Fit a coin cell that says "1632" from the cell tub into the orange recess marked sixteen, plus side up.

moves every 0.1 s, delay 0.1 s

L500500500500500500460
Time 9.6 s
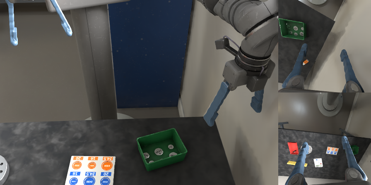C544 R438600402500600500595500531124e357556396 L562633362500600500595500531124e565591443

L498500500500502500460
L495501500499505500460
L490503499499510501500
L485504499498515501460
L480506499498519502460
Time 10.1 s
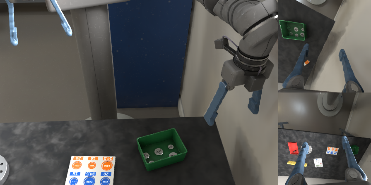C544 R438600402500600500595500531124e357556396 L560633362500600499597501525088e564592443

L477506499497522502460
L475507499497524502460
L474507499496525502466
L474507498496526502500
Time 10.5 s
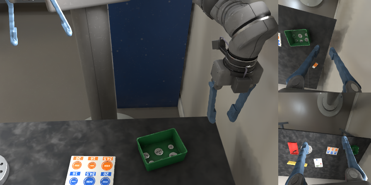C544 R438600402500600500595500531124e357556396 L553635362497600496600503502018e563596443

L474507498496526502500
L473508499497526502500
L473508499497526502500e488516499
L474509499497526502500
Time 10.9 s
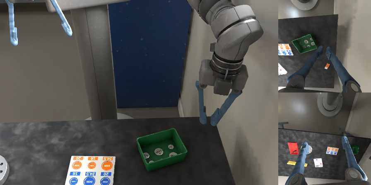C544 R438600402500600500595500531124e357556396 L545637361494600494596504473010e561601443

L474509499497526502500
L474510499497526502500
L474510499496526502500
L474510499496526502500
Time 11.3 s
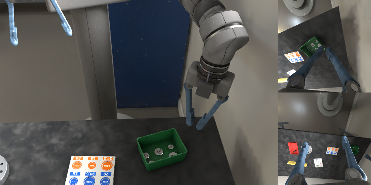C544 R438600402500600500595500531124e357556396 L537640361490599493585505447010e557605443

L475511499496526502500
L475511499496526502500
L475512499497526502500e483514498
L476513499497526502500
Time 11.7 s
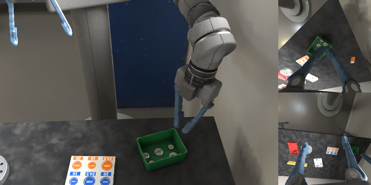C544 R438600402500600500595500531124e357556396 L529644360485599492566504425010e553609443

L477514499497525502500
L480516500497524502500
L483516500497522501500
L488514500497518501500
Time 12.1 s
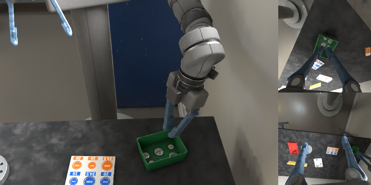C544 R438600402500600500595500531124e358556396 L522648360481598493544502410010e548613442

L492512500498514501500
L496508500498509501500
L498505500
hold
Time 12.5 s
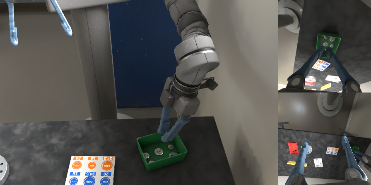C544 R438600402500600500595500531124e357556396 L519652360479598494529500404010e546615442

L500501500500501500500
hold
hold
hold
L501505501
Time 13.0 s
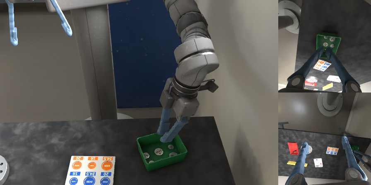C544 R438600402500600500595500531124e357556396 L519652360479598494528500404010e546615442

L502511501
L502518502
L502523501
L501526501
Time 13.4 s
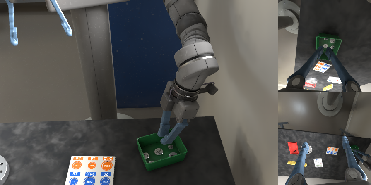C544 R438600402500600500595500531124e357556396 L520657361479598494528500404010e545617443

L501526500
L500524500
L500520500
L500515500
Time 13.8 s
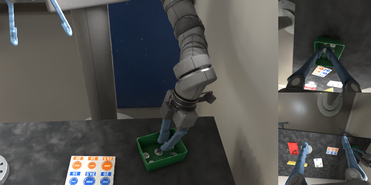C544 R438600402500600500595500531124e357556396 L520664361479598494528501404010e544620445

L500511500
L500507500
L500504500
hold
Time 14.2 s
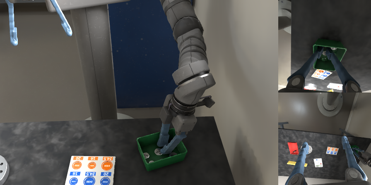C544 R438600402500600500595500531124e357556396 L520667361479598494528500404010e544621445

hold
L500500500
L500499499
L500499497
L499499494
L499499492
L500500491
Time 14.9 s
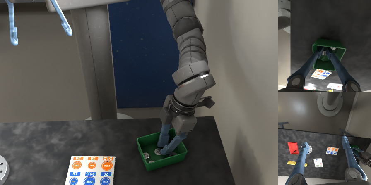C544 R438600402500600500595500531124e357556396 L520667360479598494528500404010e543620444

hold
hold
L500499501
L500499505e500507505
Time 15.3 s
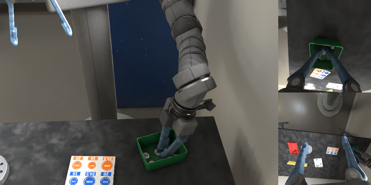C544 R438600402500600500595500531124e357556396 L520667358479598494528500404010e542619443

L500499508
L501500508500500500506
L501500506
hold
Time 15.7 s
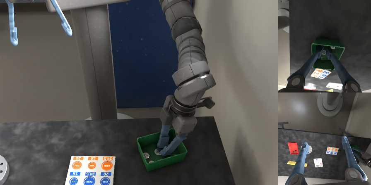C544 R438600402500600500595500531124e357556396 L520666360479598494528500404010e543621445

hold
hold
hold
L501500500500500499500
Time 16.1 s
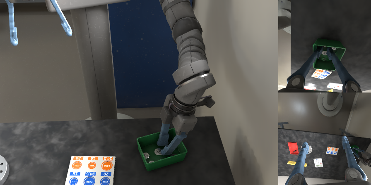C544 R438600402500600500595500531124e357556396 L520666360479598494528500404016e543621445

L505500502501500496500
L509501503502500493500
L510501503502500492500
L509501503502500493500
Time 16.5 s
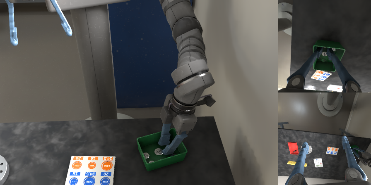C544 R438600402500600500595500531124e357556396 L522667361484599496528500404016e543620445

hold
hold
L501501500
L501502500
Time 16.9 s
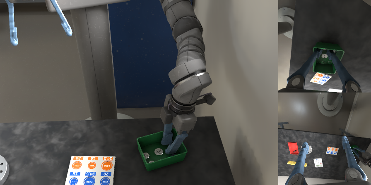C544 R438600402500600500595500531124e357556396 L524667361488599497528500404016e543620444

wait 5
L500502501
hold
hold
L500502500500500500492
hold
hold
hold
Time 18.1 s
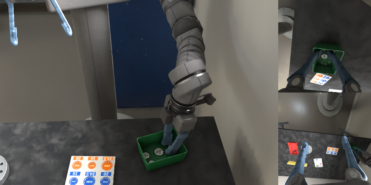C544 R438600403500600500595500531124e357556396 L524667361488599496528500404016e543620445

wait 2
L500501500
L500500500500500500496
L500497500
L500491500
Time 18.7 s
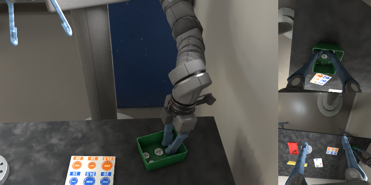C544 R438600402500600500595500531124e357556396 L524667361488599497528500404011e543620445

L499484500
L499475499
L498469499
L498468498
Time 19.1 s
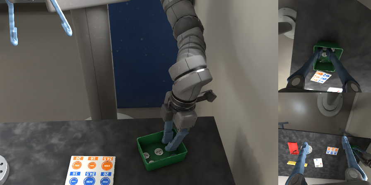C544 R438600402500600500595500531124e357556396 L523662361488599496528500404011e544618443

L498473499
L499481499
L499489499
hold
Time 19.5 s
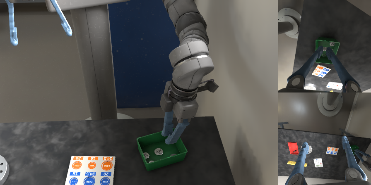C544 R438600402500600500595500531124e357556396 L523654361488599496528500404011e545614442

hold
hold
L500499500
hold
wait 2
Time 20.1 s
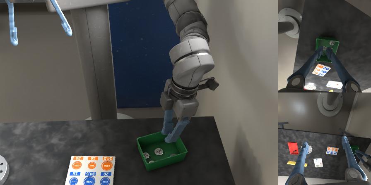C544 R438600402500600500595500531124e357556396 L523653361488599497528500404011e545614441

hold
hold
L500499500
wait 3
L493499498
L484498496
L471497492
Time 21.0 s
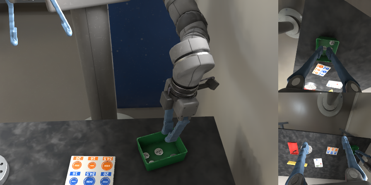C544 R438600402500600500595500531124e357556396 L522653361488599497528500404011e544613441

L460496490
L450495488
L443496486e461491483
L440496485e457489483
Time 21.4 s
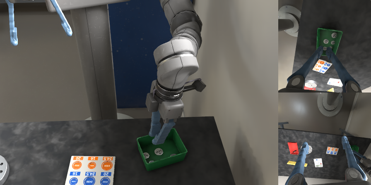C544 R438600402500600500595500531124e358556396 L510651357488599497528500404011e536611436

L438498485
L438499485
L437500484
L437503485
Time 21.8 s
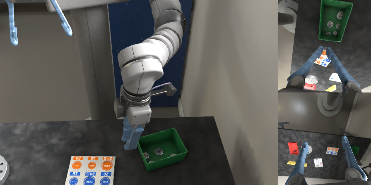C544 R438600402500600500595500531124e358556396 L490651353488599497528501404011e521606431

L439507485
L449515488
L460521490
L475523493
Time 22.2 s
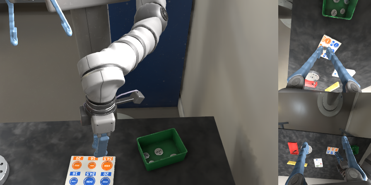C544 R438600402500600500595500531124e358556396 L472654348489599498528501404011e507598428

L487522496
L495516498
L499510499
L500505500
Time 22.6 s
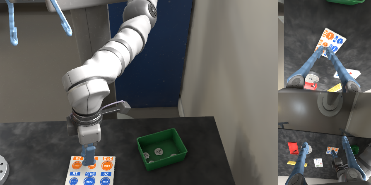C544 R438600402500600500595500531124e358556396 L467660347488599497528500404006e503598428

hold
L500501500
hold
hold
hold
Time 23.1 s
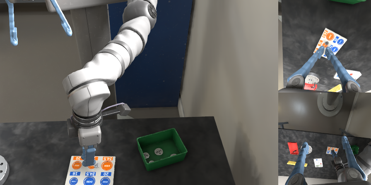C544 R438600402500600500595500531124e357556396 L468661347488599497528500404005e503598428

L503501500500500500511
L506503499
L509507499500501500500
L509511499
L507512499
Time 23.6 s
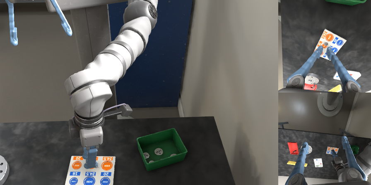C544 R438600402500600500595500531124e357556396 L469662347488599497528500404016e504599428

L505512500500501500500
L502509499
L501507500
L501505500
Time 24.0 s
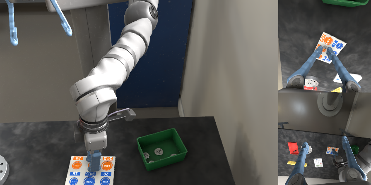C544 R438600402500600500595500531124e357556396 L471665347488599497527500404016e504599428

L500504500
hold
hold
hold
L500501500500500500492
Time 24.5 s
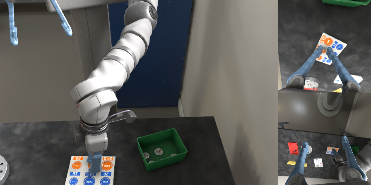C544 R438600402500600500595500531124e357556396 L471666346488599497527500404016e504599428

hold
hold
hold
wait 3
L500499500500500500496
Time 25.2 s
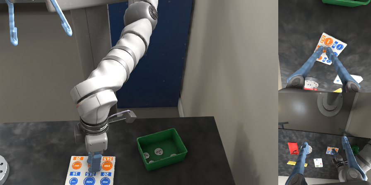C544 R438600402500600500595500531124e357556396 L471666346488599497527500404011e504599428

L500498500
L498497500
L495496500
L492497500
L491499501
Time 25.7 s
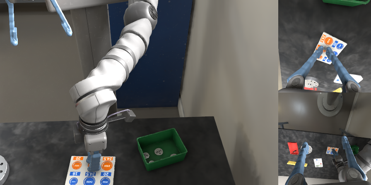C544 R438600402500600500595500531124e357556396 L470665347488599497527500404011e503599428

L492500501
L494501501
hold
hold
